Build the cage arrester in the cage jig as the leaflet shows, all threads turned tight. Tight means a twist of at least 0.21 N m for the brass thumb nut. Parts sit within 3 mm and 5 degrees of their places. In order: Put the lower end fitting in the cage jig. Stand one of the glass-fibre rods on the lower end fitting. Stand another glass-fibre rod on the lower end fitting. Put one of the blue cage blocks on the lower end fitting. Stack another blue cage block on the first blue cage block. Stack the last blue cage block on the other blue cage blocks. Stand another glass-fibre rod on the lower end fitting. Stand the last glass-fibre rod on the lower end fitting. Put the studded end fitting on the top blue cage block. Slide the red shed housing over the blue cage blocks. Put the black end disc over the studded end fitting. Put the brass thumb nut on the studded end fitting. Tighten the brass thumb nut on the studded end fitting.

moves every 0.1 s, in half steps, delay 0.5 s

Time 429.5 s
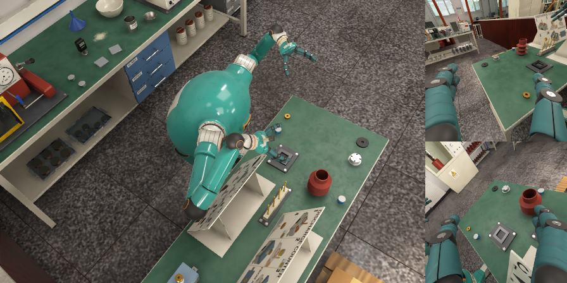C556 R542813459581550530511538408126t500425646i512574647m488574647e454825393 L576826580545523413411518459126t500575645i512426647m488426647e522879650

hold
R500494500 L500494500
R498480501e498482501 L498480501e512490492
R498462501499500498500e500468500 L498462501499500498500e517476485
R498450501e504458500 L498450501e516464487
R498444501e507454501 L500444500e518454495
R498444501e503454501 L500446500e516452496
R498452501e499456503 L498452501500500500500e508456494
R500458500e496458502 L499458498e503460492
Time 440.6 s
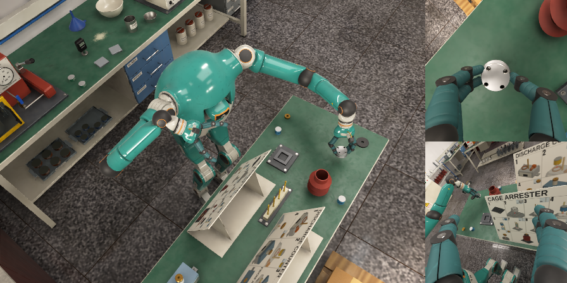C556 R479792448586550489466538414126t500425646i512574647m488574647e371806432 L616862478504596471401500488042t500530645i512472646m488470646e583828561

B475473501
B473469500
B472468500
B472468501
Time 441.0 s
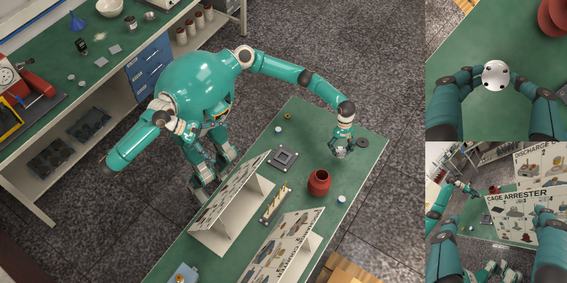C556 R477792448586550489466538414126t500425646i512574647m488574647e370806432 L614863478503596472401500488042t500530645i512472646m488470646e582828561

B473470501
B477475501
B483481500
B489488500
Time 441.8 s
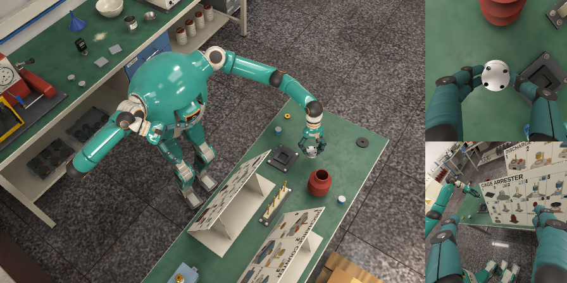C556 R443792448586550489467538414126t500425646i512574647m488574647e338806431 L580861479504596471401500487042t500530645i512472646m488470646e549828561

hold
hold
hold
hold
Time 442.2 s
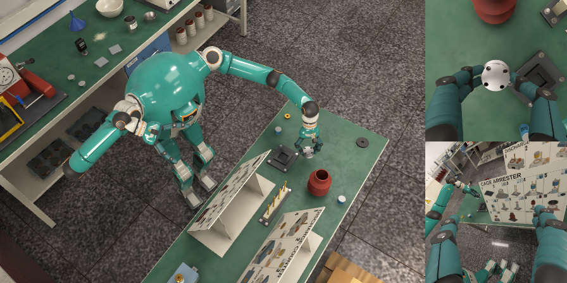C556 R441792448586550489467538414126t500425646i512574647m488574647e334806431 L578862479504596471401501487042t500530645i512472646m488470646e545828562

L485498504500510500500
L467496506500520500500
L455494508500526500500
L447492509500532500500
L440494512500538500500
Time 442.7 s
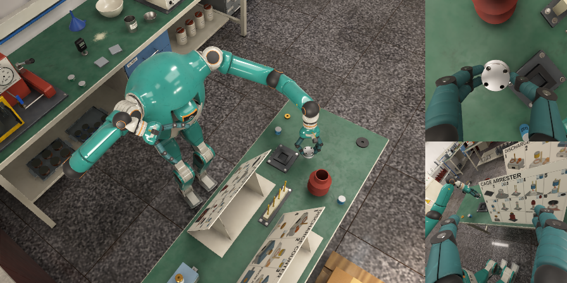C556 R441792448586550489467538414126t500425646i512574647m488574647e334806431 L578862479504596471401500487042t500530645i512472646m488470646e545828562

L439494510500538500500
L441496510500534500500
L448496507499532502500
L455502508499528502500
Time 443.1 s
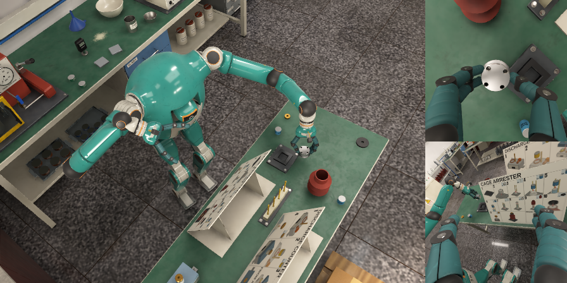C556 R441792448586550489467538414126t500425646i512574647m488574647e334806431 L572861480501596471400501500042t500530645i512472646m488470646e546829564

L465508507500522500500
L478516504500514500500
L486522502502508501500
Le496514499
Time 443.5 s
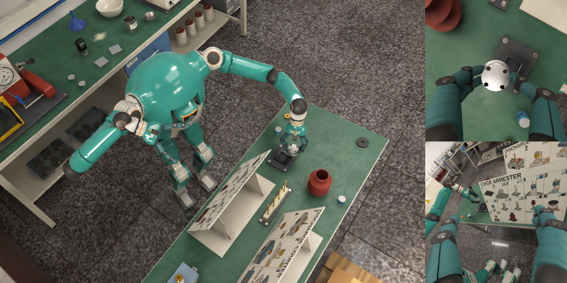C556 R441792448586550489467538414126t500425646i512574647m488574647e334806431 L559860483495596471404502526042t500530645i512472646m488470646e546830568

L498504499
hold
hold
hold
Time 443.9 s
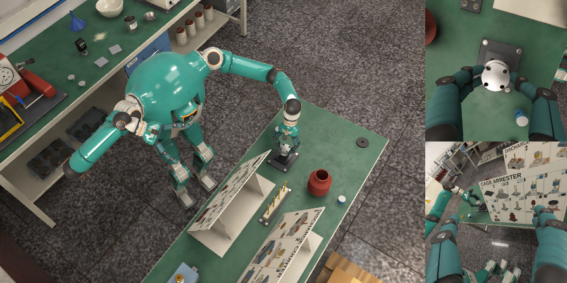C556 R441792448586550489467538414126t500425646i512574647m488574647e334806431 L551862484490596472409503542042t500530645i512472646m488470646e546832570

hold
hold
L501500498500502500500
L501500496501504498500
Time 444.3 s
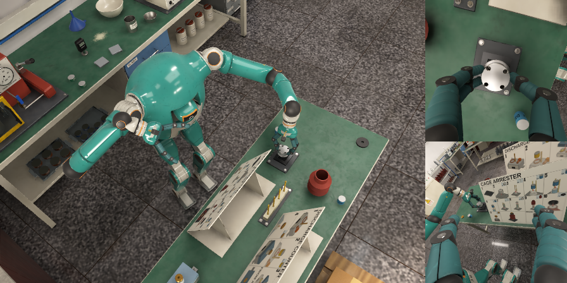C556 R441792448586550489467538414126t500425646i512574647m488574647e334806431 L551864484489596473410502544042t500530645i512472646m488470646e545833570

L500502490502506497500
L498502489502506497500
L499504492502506497500
L500506497
L500508500
L500510500
L500510500
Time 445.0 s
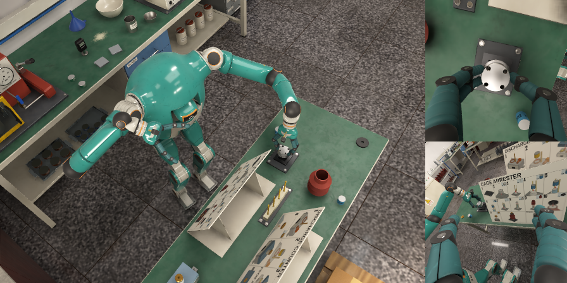C556 R441792448586550489467538414126t500425646i512574647m488574647e334806431 L551865483490596474411503546042t500530645i512472646m488470646e545833568

L500508500
L500508500
L500508500
L499506502
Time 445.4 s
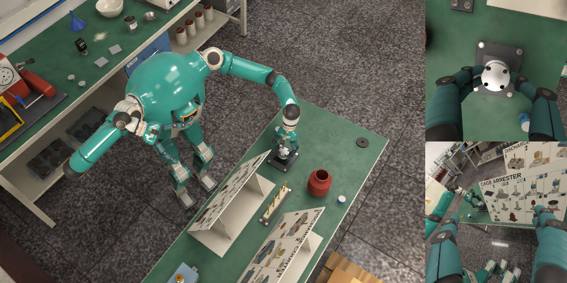C556 R441792448586550489467538414126t500425646i512574647m488574647e334806431 L551866482490596476412503548042t500530645i512472646m488470646e545833567

L499506502
L500506500
L500506500
L500506500
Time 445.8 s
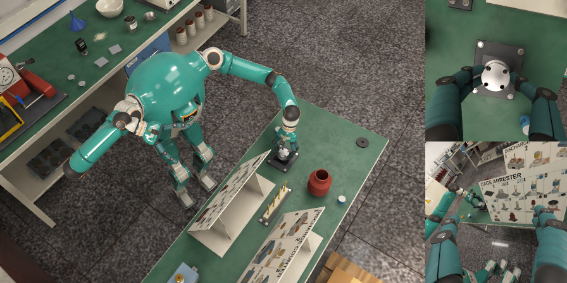C556 R441792448586550489467538414126t500425646i512574647m488574647e334806431 L551868482490596475412503548042t500530645i512472646m488470646e544834567

L500508500
L500506500
L500500500
hold
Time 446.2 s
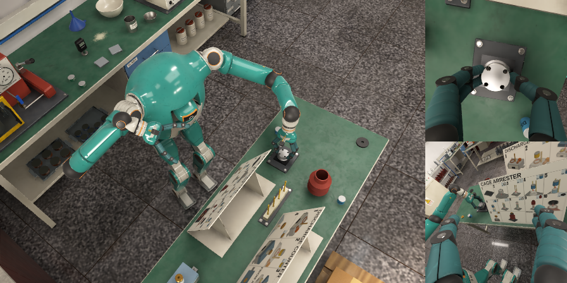C556 R441792448586550489467538414126t500425646i512574647m488574647e334806431 L551870482490596475412504548042t500530645i512472646m488470646e544835568

hold
hold
hold
hold
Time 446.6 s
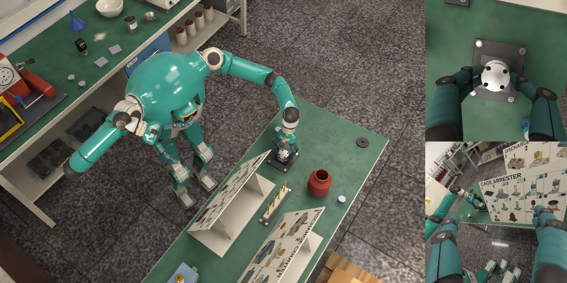C556 R441792448586550489467538414126t500425646i512574647m488574647e334806431 L551871482490596475412503548042t500530645i512472646m488470646e544835568

Lt500485496i500512497
L502500501t500493499i500506499m500506499
Lt500501500i500499500m500499500
Lt500502500i500498500m500498500
Lt500503500i500497500m500497500
Lt500503500i500496500m500496500
Lt500508500i500491500m500493500
Lt500506500i500492500
Lt500505500
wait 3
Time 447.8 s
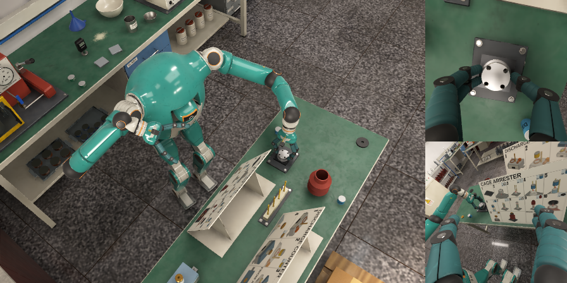C556 R441792448586550489467538414126t500425646i512574647m488574647e334806431 L551871482490596476412503548050t500534645i512468647m488467646e544835568

L503474507
L505450511499498502500t500496500i500504500m500504500
L504438505489494505500t500488500i500512500m500512500
L501442496480490511500
L496450488475486514500t500488500i500512500m500512500
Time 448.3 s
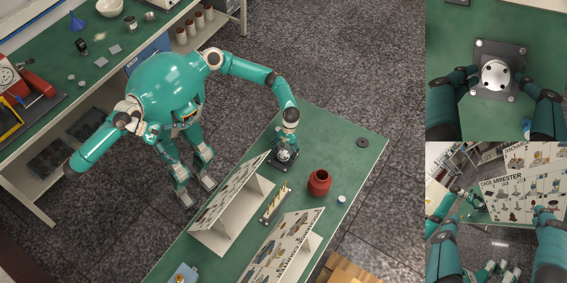C556 R441792448586550489467538414126t500425646i512574647m488574647e334806431 L551871482490596475412504548061t500540645i512461646m488462646e544835568

L496458482472482515500t500488500i500512500m500512500
L495462479468482514500t500498500i500502500m500501500
L493464478466484513500t500493498i500506499m500506499e491528523
L492466477467484511500t500496500i500505500m500504500e488532521
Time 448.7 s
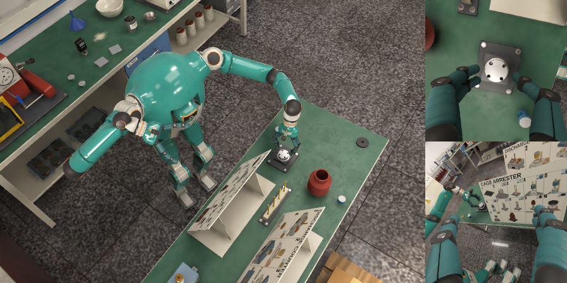C556 R441792448586550489467538414126t500425646i512574647m488574647e334806431 L551862483490595472411504546055t500536645i512464647m488465646e545832570

L491470474467482511500t500493499i500505499m500505499e486534520
L490474473467482508500t500500501i500502500m500501500e483536517
L489482470467482508500t500498499i500503499m500502499
L489486467467482506500t500492497i500507498m500507498
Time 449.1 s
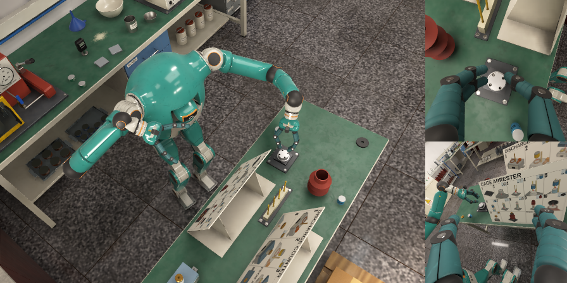C556 R441792448586550489467538414126t500425646i512574647m488574647e334806431 L550851479484584449406503533029t500523645i512477647m488477646e545833575

L487492464467484506500t500498500i500501500m500501500
L485496460465484505500t500494498i500504499m500504499
L485502460466482503500t500505503i500497502m500497502
L483506461464482502500
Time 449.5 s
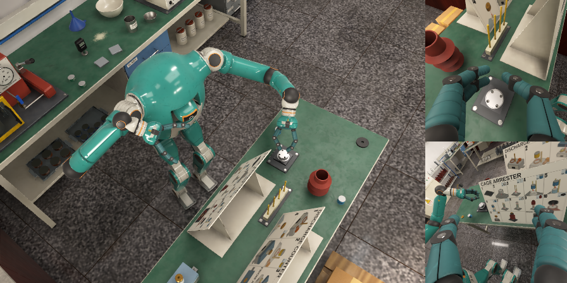C556 R441792448586550489467538414126t500425646i512574647m488574647e334806431 L548844473487568428402502520020t500519645i512481646m488481646e542841579

L484510464466482500500t500505502
L486518471466482500500
L489524477467484498500i500499500
L492532484468484497500
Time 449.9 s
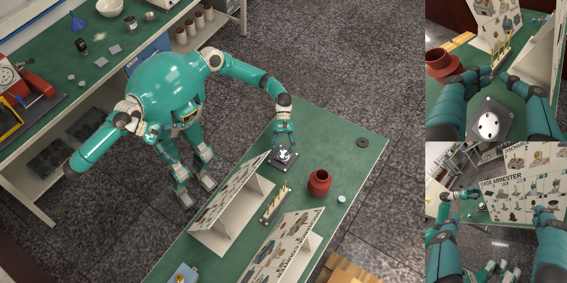C556 R441792448586550489467538414126t500425646i512574647m488574647e334806431 L546842464495547412400501506012t500514643i512485645m488485645e536851580

L494538488471484496500
L496538488478488497500
L500534483482490497500
L503528478487492498500
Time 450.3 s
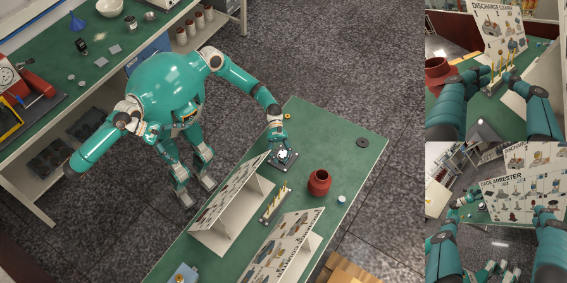C556 R441792448586550489467538414126t500425646i512574647m488574647e334806431 L544844457506526404400500494019t500519646i512483647m488482647e525865579

L503520478
L502510487
hold
L500500500
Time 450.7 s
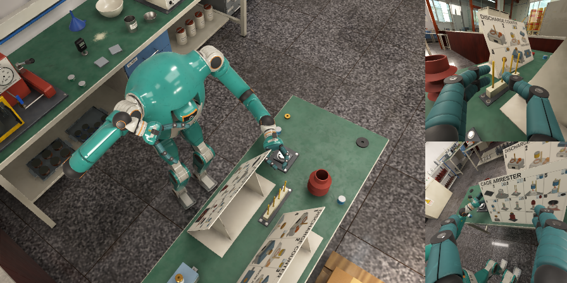C556 R441792448586550489467538414126t500425646i512574647m488574647e334806431 L543851454517506402401500483020t500519645i512482647m488482647e511876579

hold
hold
hold
hold
